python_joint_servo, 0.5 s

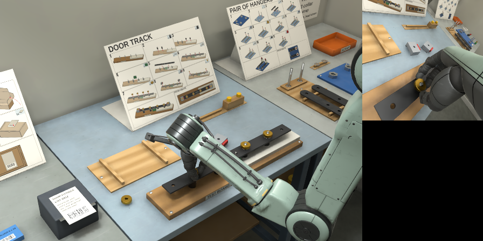R joints -34 3 113 -40 -109 72, 484 122 931, 0 0 -100, 60 -80 0, 17, tips 9 44 145, 34 84 150, 6 76 148, -14 52 67. Torso joints 736. Base. Camera -367 664 1812, 71 -41 -57, -48 -88 4
arm.servo_j([-0.590, 0.044, 1.976, -0.693, -1.895, 1.250])
arm.gripper.move(0.017)
arm.move_thumb(0.009, 0.044, 0.145)
arm.move_index(0.034, 0.084, 0.150)
arm.move_middle(0.006, 0.076, 0.148)
arm.move_ring(-0.014, 0.052, 0.067)
torso.move(0.736)
base.move(0.000, 0.000, 0.000)

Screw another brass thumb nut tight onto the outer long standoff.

arm.servo_j([-0.591, 0.047, 1.972, -0.686, -1.894, 1.251])
arm.gripper.move(0.045)
arm.move_thumb(0.018, 0.027, 0.149)
arm.move_index(0.030, 0.093, 0.150)
arm.move_middle(0.010, 0.092, 0.150)
arm.move_ring(-0.013, 0.048, 0.079)
